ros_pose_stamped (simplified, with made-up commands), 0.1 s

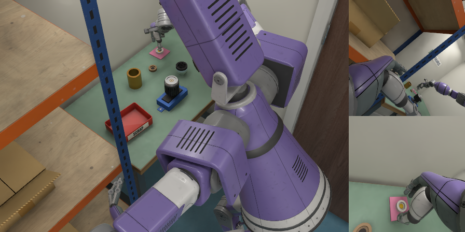R 620 -464 72, 0 1 -100, 75 -66 0, 50, tips 15 14 125, 23 79 126, 6 79 126, -10 40 66. L 230 243 230, 4 -100 -3, -100 -4 -8, 96, tips 15 12 123, 21 -106 124, 4 -106 125, -13 -107 122. Base. Camera -139 626 1170, 34 -54 -77, -86 -50 -3
right_pose: {position: {x: 0.6196, y: -0.4642, z: 0.0723}, orientation: {x: -0.911, y: -0.413, z: -0.002, w: 0.002}}
right_gripper: {position: 0.0497}
right_thumb: {thumb_x: 0.0150, thumb_y: 0.0144, thumb_z: 0.1248}
right_index: {index_x: 0.0233, index_y: 0.0792, index_z: 0.1258}
right_middle: {middle_x: 0.0063, middle_y: 0.0791, middle_z: 0.1256}
right_ring: {ring_x: -0.0098, ring_y: 0.0402, ring_z: 0.0660}
left_pose: {position: {x: 0.2297, y: 0.2426, z: 0.2303}, orientation: {x: 0.498, y: -0.518, z: 0.520, w: 0.463}}
left_gripper: {position: 0.0960}
left_thumb: {thumb_x: 0.0151, thumb_y: 0.0120, thumb_z: 0.1231}
left_index: {index_x: 0.0211, index_y: -0.1057, index_z: 0.1242}
left_middle: {middle_x: 0.0040, middle_y: -0.1062, middle_z: 0.1253}
left_ring: {ring_x: -0.0125, ring_y: -0.1069, ring_z: 0.1215}
base: {forward: 0.0000, left: 0.0000, turn_left: 0.000}

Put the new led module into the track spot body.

right_pose: {position: {x: 0.6236, y: -0.4763, z: 0.0737}, orientation: {x: -0.940, y: -0.341, z: -0.001, w: 0.000}}
right_gripper: {position: 0.0500}
right_thumb: {thumb_x: 0.0151, thumb_y: 0.0147, thumb_z: 0.1248}
right_index: {index_x: 0.0233, index_y: 0.0794, index_z: 0.1258}
right_middle: {middle_x: 0.0063, middle_y: 0.0792, middle_z: 0.1256}
right_ring: {ring_x: -0.0098, ring_y: 0.0402, ring_z: 0.0662}
base: {forward: 0.0001, left: 0.0000, turn_left: 0.000}
